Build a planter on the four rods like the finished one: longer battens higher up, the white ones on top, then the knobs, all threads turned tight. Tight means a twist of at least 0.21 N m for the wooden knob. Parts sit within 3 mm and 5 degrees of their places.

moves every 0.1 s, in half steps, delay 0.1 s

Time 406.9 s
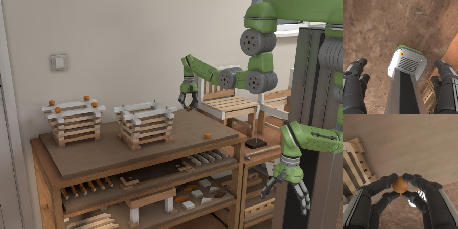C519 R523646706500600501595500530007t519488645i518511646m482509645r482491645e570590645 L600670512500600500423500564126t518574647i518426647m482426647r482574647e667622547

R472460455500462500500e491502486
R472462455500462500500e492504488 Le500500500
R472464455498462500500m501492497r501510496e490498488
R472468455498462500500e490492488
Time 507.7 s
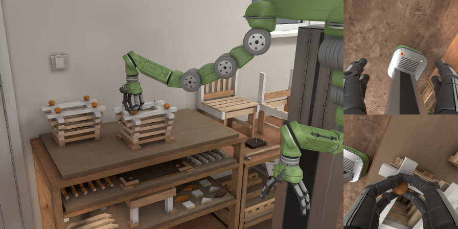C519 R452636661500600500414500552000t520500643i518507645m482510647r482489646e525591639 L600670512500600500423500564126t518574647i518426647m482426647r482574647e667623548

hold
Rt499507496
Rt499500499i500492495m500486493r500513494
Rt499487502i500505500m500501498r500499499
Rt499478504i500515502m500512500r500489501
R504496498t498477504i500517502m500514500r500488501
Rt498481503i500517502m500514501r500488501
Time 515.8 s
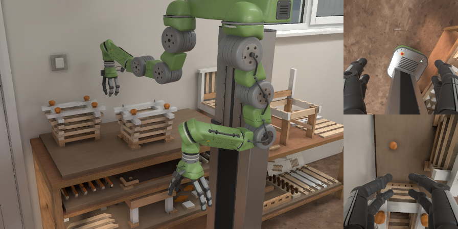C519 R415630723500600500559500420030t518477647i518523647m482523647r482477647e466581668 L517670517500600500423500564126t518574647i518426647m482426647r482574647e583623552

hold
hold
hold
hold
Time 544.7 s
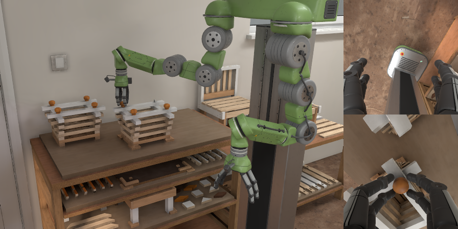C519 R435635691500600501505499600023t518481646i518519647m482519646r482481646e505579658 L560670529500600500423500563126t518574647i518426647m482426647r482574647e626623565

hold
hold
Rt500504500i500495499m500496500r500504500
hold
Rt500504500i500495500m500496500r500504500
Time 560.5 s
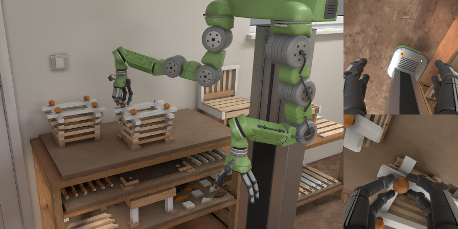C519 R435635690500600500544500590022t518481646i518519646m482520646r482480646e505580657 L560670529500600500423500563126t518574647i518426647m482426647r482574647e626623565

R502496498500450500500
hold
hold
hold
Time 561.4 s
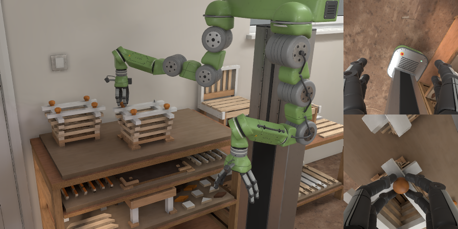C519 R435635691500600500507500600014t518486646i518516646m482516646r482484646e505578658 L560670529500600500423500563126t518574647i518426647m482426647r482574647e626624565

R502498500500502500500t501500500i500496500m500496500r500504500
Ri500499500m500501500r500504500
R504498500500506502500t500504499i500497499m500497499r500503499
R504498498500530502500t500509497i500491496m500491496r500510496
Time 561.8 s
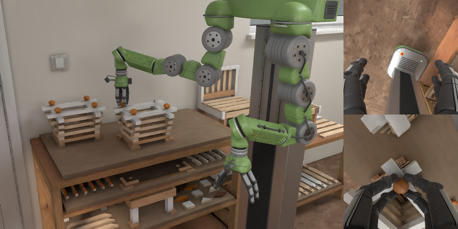C519 R435635691500600500508500600010t519487647i518513647m482514646r482487647e505578658 L560670529500600500423500563126t518574647i518426647m482426647r482574647e626624565

R502498498500558500500t500513495i500485493m500485494r500515493
R502498500500582500500
R502496500500596500500t499509496
R504496500500600500500i500486494m500486494r500513494
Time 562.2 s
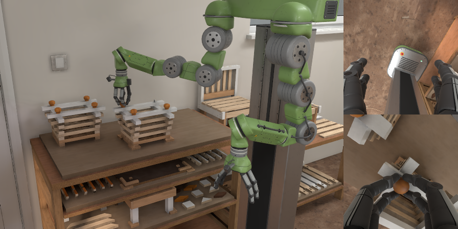C519 R435635691500600500545500589003t519492646i518511645m482512645r482490645e505580658 L560670529500600500423500563126t518574647i518426647m482426647r482574647e626624565

R504496498500602500500t499510495i500485493m500485493r500515493
R504496498502602500500t499512494i500483492m500483492r500517492
R504496498502602500500i500482491m500482492r500518491
R504496498500602500500
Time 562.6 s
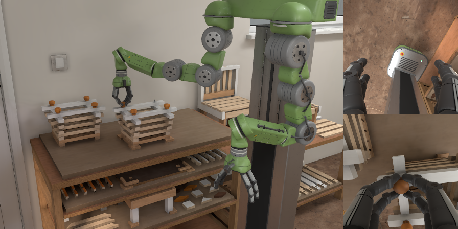C519 R435636691500600500594500534003t519492646i518510645m482512645r482490645e504584658 L560670529500600500423500563126t518574647i518426647m482426647r482574647e626624565

R502496498500602500500t499512494
R502496498500602500500
R502496498500602500500
R502496498500602500500
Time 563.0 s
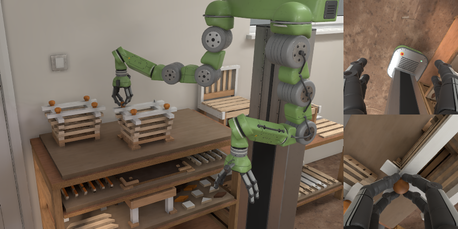C519 R435636691500600500592500460002t519492646i518510645m482511645r482490645e503588658 L560670529500600500423500563126t518574647i518426647m482426647r482574647e626624565

R502496498500602500500
R502496498500602500500
R502496498500602500500
R502496498502604500500
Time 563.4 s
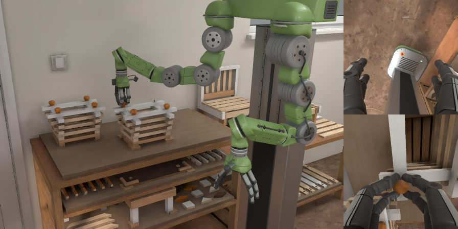C519 R435636691500600500538500408002t520492645i518510645m482511645r482490645e503592659 L560670529500600500423500563126t518574647i518426647m482426647r482574647e626624565

R502496498502604500500
R502496498500602500500
R502498500500600500500
R502498500500592500500e496500502
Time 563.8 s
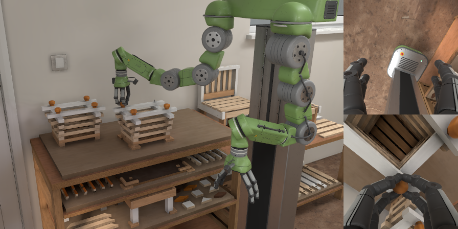C519 R435636690500600500464500407000t520497643i518508645m482510645r482489645e502596659 L560670529500600500423500563126t518574647i518426647m482426647r482574647e626624565

R502496500498580500500
R504496500498556500500
R504496498500536500500
R504498498500526500500e500490500 Le500502500
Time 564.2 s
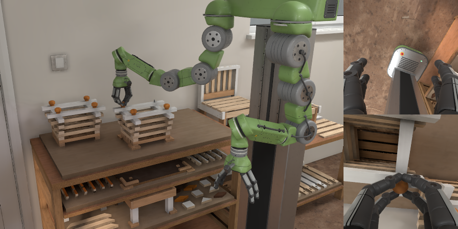C519 R435636691500600500419500441000t520497643i518508645m482510645r482489645e502597659 L560670529500600500423500563126t518574647i518426647m482426647r482574647e626623565

R504496498498522500500
R504496498498518498500
R504498498498512498500
R504496498500510500500
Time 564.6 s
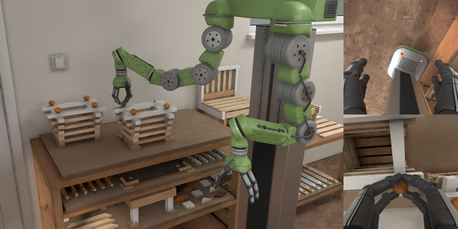C519 R435636691500600500411500455000t520497643i518508644m482510645r482489645e502596659 L560670529500600500423500563126t518574647i518426647m482426647r482574647e626623565

R504496498500510500500
R504496498498510500500
R504496500498508500500
R504496500500508500500
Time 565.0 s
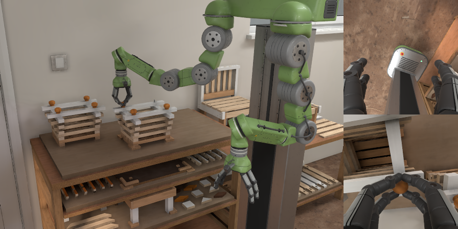C519 R435636691500600500408500460000t520497643i518508644m482510645r482489645e502596659 L560670529500600500423500563126t518574647i518426647m482426647r482574647e626623565

R504496498500510500500
R504496498498510500500
R504496498498510500500
R504496498498510500500
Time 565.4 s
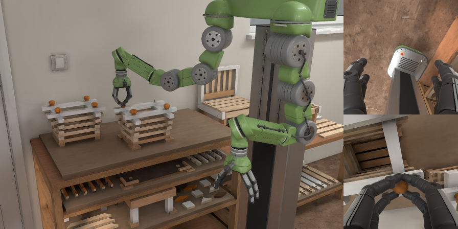C519 R435636691500600500406500466000t520497643i518508644m482510645r482489645e502596659 L560670529500600500423500563126t518574647i518426647m482426647r482574647e626623565

R504496498500510500500
R504496498500516500500e500492500 Le500502500
R504496500498522500500
R504496500498524500500
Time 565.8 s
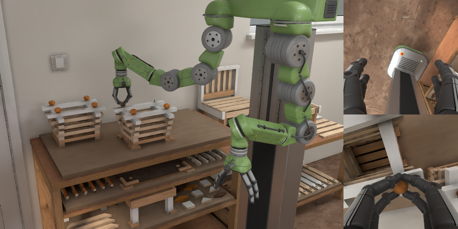C519 R435636691500600501404500471000t520497643i518508644m482510645r482489645e502596659 L560670529500600500423500563126t518574647i518426647m482426647r482574647e626623565

R504496498498526500500
R504496498500526500500
R504496498500526500500
R504496498498524500500
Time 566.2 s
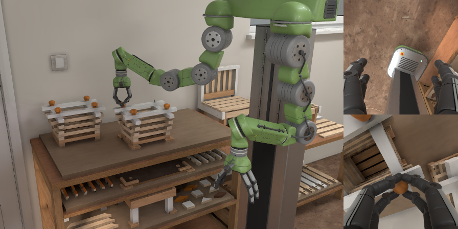C519 R435636691500600500401500490000t520497643i518508644m482510645r482489645e502596659 L560670529500600500423500563126t518574647i518426647m482426647r482574647e626623565

R504496498498524500500e500492502 Le500502500
R504496498498526500500
R504496498498526500500
R504496498500526500500
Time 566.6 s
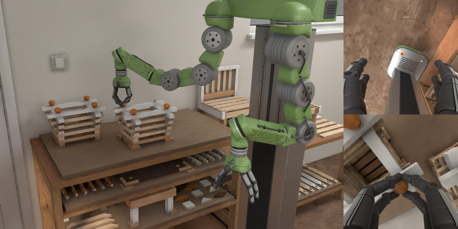C519 R435636691500600500400500507000t520497643i518508644m482510645r482489645e502596659 L560670529500600500423500563126t518574647i518426647m482426647r482574647e626624565

R504496498500526500500
R504496498498526500500
R504496498498526500500
R504496498498524500500e500496500
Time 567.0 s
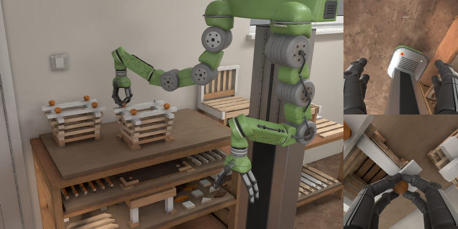C519 R435636691500600500403500522000t520497643i518508644m482510645r482489645e501597659 L560670529500600500423500563126t518574647i518426647m482426647r482574647e626624565

R504496498500524502500
R504496498500520502500
R504496498498514500500
R504496498498510500500
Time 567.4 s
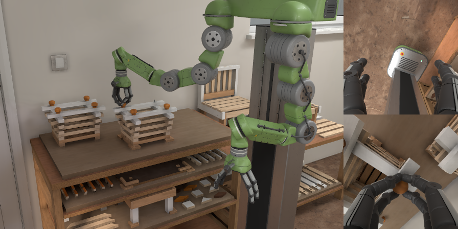C519 R435636691500600501407500538000t520497643i518508644m482510645r482489645e502597659 L560670529500600500423500563126t518574647i518426647m482426647r482574647e626623565

R504496498498510500500
R504496498500510500500
R504496498500512500500
R504496498498516502500
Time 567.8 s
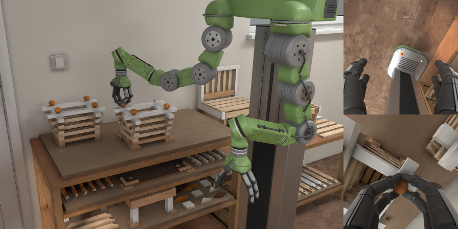C519 R435636691500600500410500544000t520497643i518508644m482510645r482489645e501597659 L560670529500600500423500563126t518574647i518426647m482426647r482574647e626623565

R504496498498522502500
R504496498500526500500e502492500 Le500502498
R504496498500526500500
R504496498498520500500
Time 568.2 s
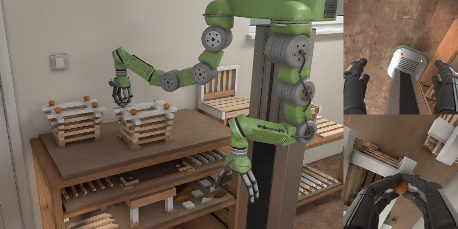C519 R435636691500600500417500556000t520497643i518508644m482510645r482489645e501596659 L560670529500600500423500563126t518574647i518426647m482426647r482574647e626623565

R504496498498514500500
R504496498498510502500
R504496498500510502500
R504496498500510500500
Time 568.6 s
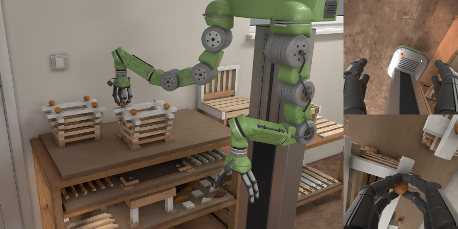C519 R435636691500600500423500564000t520497643i518508644m482510645r482489645e502596659 L560670529500600500423500563126t518574647i518426647m482426647r482574647e626623565

R504496498498510500500
R504496498498512502500
R504498498500498500500
hold
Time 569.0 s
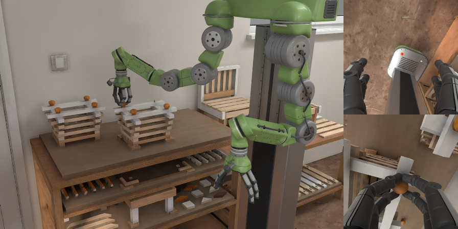C519 R435636691500600500426500567000t520497643i518508644m482510645r482490645e502597659 L560670529500600500423500563126t518574647i518426647m482426647r482574647e626623565

R504498498500502500500
hold
hold
Rt499507497i500484493
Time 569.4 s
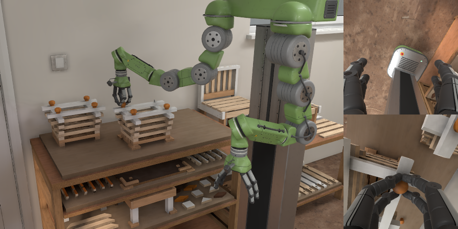C519 R435636691501600501425500566000t520497643i518508644m482510645r482489645e501596659 L560670529500600500423500563126t518574647i518426647m482426647r482574647e626623565

Rt499500499i500492496m500491496r500511495
Rt499488502i500506500m500504500r500497499
Rt499481503i500514502m500512501r500488501
Rt499480504i500516503m500513502r500487502
R504496498t498482503i500515502m500512502r500488502
Rt498494501i500506501m500505501r500494501
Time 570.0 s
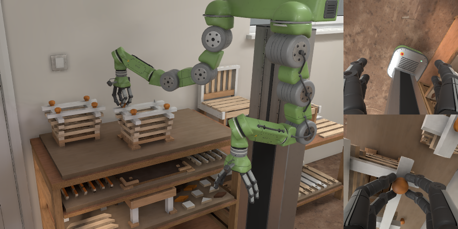C519 R435636691501600500425500566021t520481646i518518646m482519646r482481646e501597659 L560670529500600500423500563126t518574647i518426647m482426647r482574647e626623565

Rt499500500i500501500m500501500r500499500
R502494502500498500500
R504476504500494500500
R508460508500490500500t500501500i500499500e504466504 Le498500500
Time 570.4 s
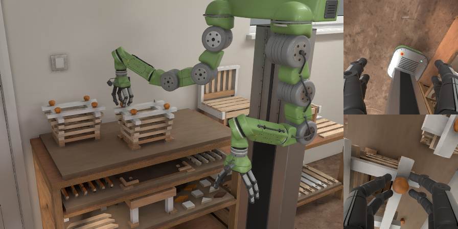C519 R435635691501600500425500566032t518476647i518524647m482524647r482476647e501596659 L560670529500600500423500563126t518574647i518426647m482426647r482574647e626623565

R516458514500482500500e510458504 Le498500500
R525466519500474500500r500501500e514462506 Le498500500
R527478523500466500500e518470507
R527490525500464500500e516476508 Le502494500
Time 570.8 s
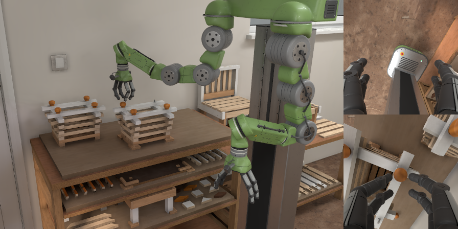C519 R438628694500600500417500555030t518477647i518523647m482524647r482476647e503589660 L560670529500600500423500563126t518574647i518426647m482426647r482574647e626623565

R527496527500462500500
R527500527500462500500
R527500527500464500500
R529504527500464500500
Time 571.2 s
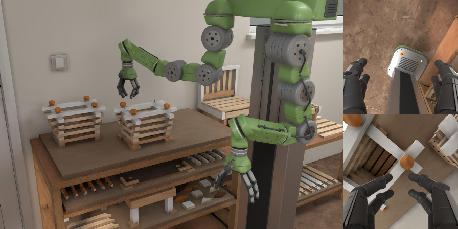C519 R443627700500600500405500530030t518477647i518523647m482524647r482477647e507585662 L560670529500600500423500563126t518574647i518426647m482426647r482574647e626623565

R529506527500462500500
R527506525500462500500
R527508525500462498500
R527506527500464500500
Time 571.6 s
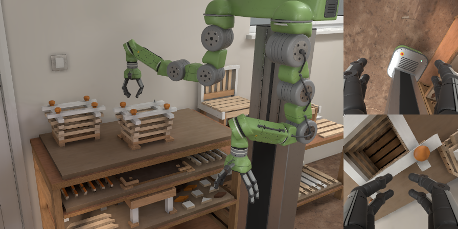C519 R448628706500600500400500502030t518477647i518523647m482524647r482477647e510585663 L560670529500600500423500563126t518574647i518426647m482426647r482574647e626623565

R527506527500464500500
R527508525500464500500
R527508527500462500500
R529508527500462500500
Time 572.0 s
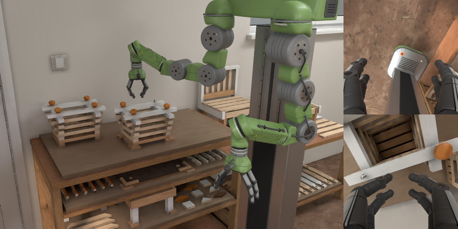C519 R454630712500600500403500475030t518477647i518523647m482524647r482477647e513585665 L560670529500600500423500563126t518574647i518426647m482426647r482574647e626623565

R529508527500464500500
R527508525500462500500
R527508525502462500500
R527508525502464500500e510490508 Le500502500
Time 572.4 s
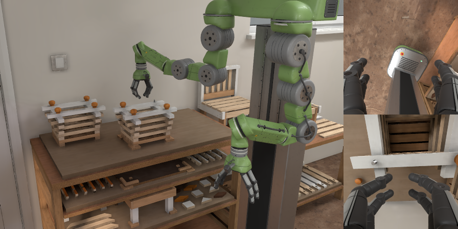C519 R459632718500600500415500448030t518477647i518523647m482524647r482477647e515584667 L560670529500600500423500563126t518574647i518426647m482426647r482574647e626623565

R527508527500464500500
R527508527500462500500
R527508527500462500500
R527508525500464500500
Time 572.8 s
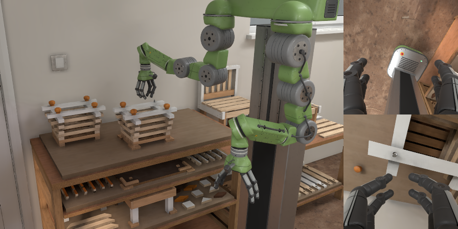C519 R465635724500600500432500426030t518477647i518523647m482524647r482477647e518583669 L560670529500600500423500563126t518574647i518426647m482426647r482574647e626623565

R527508525500464500500
R527508525500462500500
R527508527502462500500
R527508527502462500500
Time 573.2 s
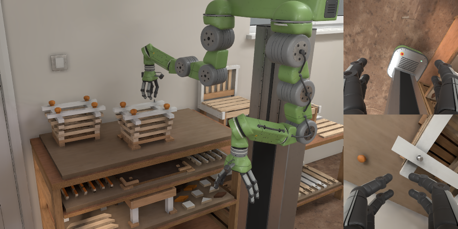C519 R470637730500600499456500410030t518477647i518523647m482524647r482477647e520582672 L560670529500600500423500563126t518574647i518426647m482426647r482574647e626623565

R527510525500464500500
R527510525500464500500
R527514525500462500500
R527516525500462500500
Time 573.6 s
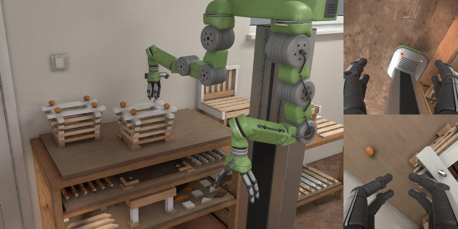C519 R476639736500600500482500402030t518477647i518523647m482524647r482477647e522582674 L560670529500600500423500563126t518574647i518426647m482426647r482574647e626623565

R527518527502464500500
R527520527502464500500e506514514
R527524525500462500500e506516516
R527524525500462500500e506510516
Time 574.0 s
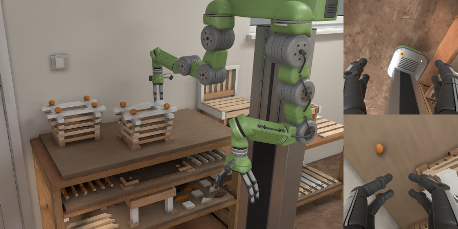C519 R481644742501600500511500401030t518477647i518523647m482524647r482477647e523583677 L560670529500600500423500563126t518574647i518426647m482426647r482574647e626623565

R527524527500464500500e506504516
R527526525500464500500
R527526525502462500500
R525528525502462502500e508518516 Le500498500
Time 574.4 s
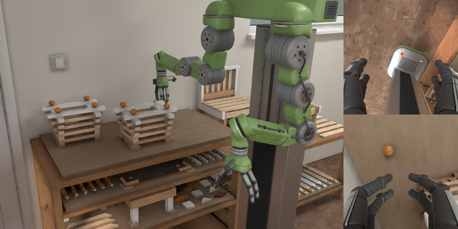C519 R487650748501600500538499407030t518477647i518523647m482524647r482477647e524584681 L560670529500600500423500563126t518574647i518426647m482426647r482574647e626624565

R527526527500464502500e507516518
R527526525500464500500
R527526525502462500500
R525526525502462500500
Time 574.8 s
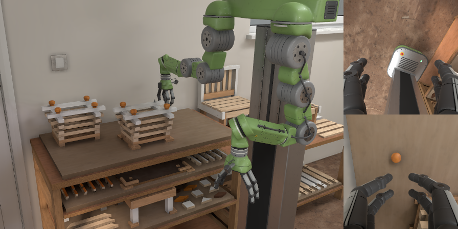C519 R492656754500600499562499422030t518477647i518523647m482524647r482477647e526586685 L560670529500600500423500563126t518574647i518426647m482426647r482574647e626624565

R527526525500464500500
R525524525500466500500e507514520 Le500498500
R521520519502472500500e506518514
R514512514502480502500e504510508
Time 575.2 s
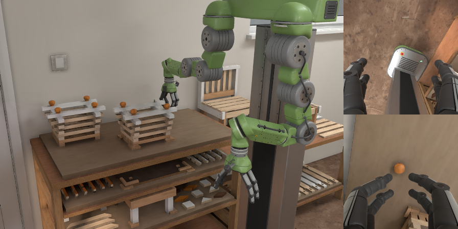C519 R497662760501600499581499442030t518477647i518523647m482524647r482477647e527587690 L560670529500600500423500563126t518574647i518426647m482426647r482574647e626624565

R508506504500490502500e502502506
R502500500500496500500e500500502
hold
hold
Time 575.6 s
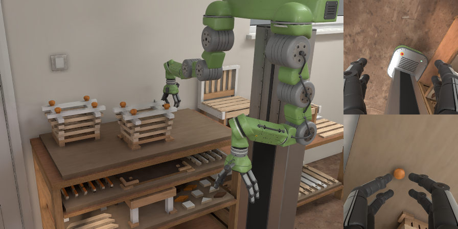C519 R499664762500600500587500450030t518477647i518523647m482524647r482477647e528588691 L560670529500600500423500563126t518574647i518426647m482426647r482574647e626624565

hold
hold
R500498498
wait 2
R500502498
R500520498
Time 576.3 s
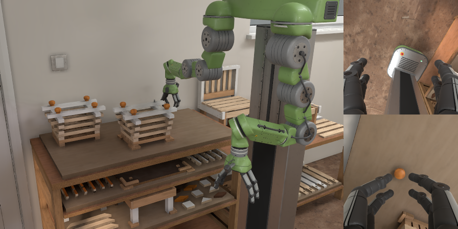C519 R499664762500600500587500450030t518477647i518523647m482524647r482477647e528588691 L560670529500600500423500563126t518574647i518426647m482426647r482574647e626624565

R500542498
R500558500
R498560502
R500550498
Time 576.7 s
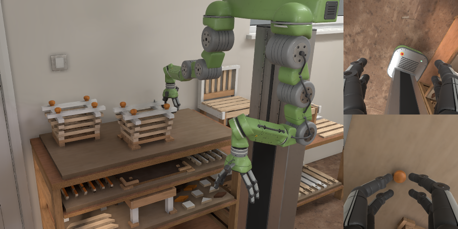C519 R499672762500600500587499450030t518477647i518523647m482524647r482477647e527591693 L560670529500600500423500563126t518574647i518426647m482426647r482574647e626624565

R500532498
R500512498
R502502498
hold
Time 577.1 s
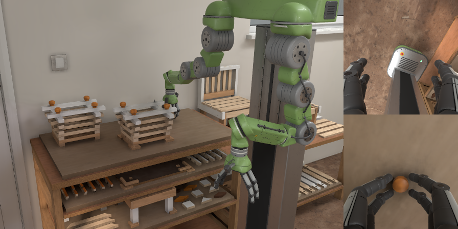C519 R498680762500600500587499450030t518477647i518523647m482524647r482477647e526592695 L560670529500600500423500563126t518574647i518426647m482426647r482574647e626624565

hold
Rt500503500i500497500m500497500r500503500
Rt500505500i500495500m500495500r500506500
Rt500505500i500495500m500495500
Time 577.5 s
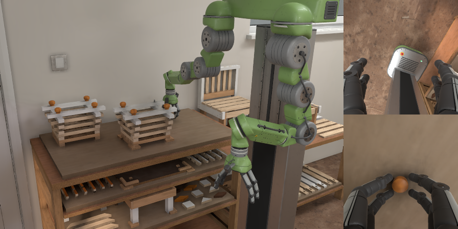C519 R498680762500600500587500450028t518478647i518522647m482522647r482478647e526592695 L560670529500600500423500563126t518574647i518426647m482426647r482574647e626624565

Rt500505500i500495500m500495500r500506500
Rt500505500i500495500m500495500r500506500
Rt500505500i500495500m500495500r500506500
Rt500505500i500495500m500495500r500506500
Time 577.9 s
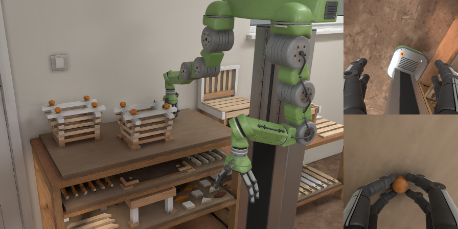C519 R498680762500600500587500450017t518484647i518517647m482517647r482484647e526592695 L560670529500600500423500563126t518574647i518426647m482426647r482574647e626624565

Rt500505500i500495500m500495500r500506500
Rt500503500i500499500m500495500r500501500
Rt500503499i500495498m500495498r500505498
Rt500506497i500489495m500491496r500510495
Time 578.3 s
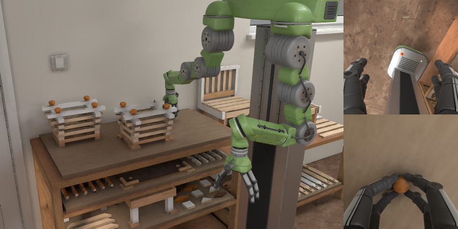C519 R498680762500600500587500450010t518488647i518514647m482513647r482488648e526592695 L560670529500600500423500563126t518574647i518426647m482426647r482574647e626624565

Rt500509495i500485493m500487493r500515492
R500494498m500488495r500514494
R500474496502498500500i500488495
R500450490502494500500t499506497m500490496r500511495
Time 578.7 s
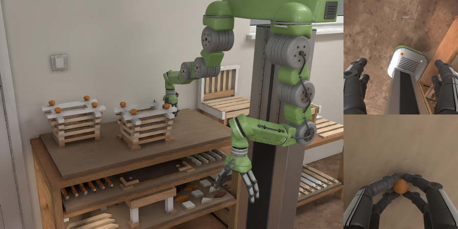C519 R498679762500600500587500450005t519491645i518511646m482511645r482491646e526592695 L560670529500600500423500563126t518574647i518426647m482426647r482574647e626624565

R495426476500484500500
R491414460498474500500
R488416450498468500500
R488424444500464500500
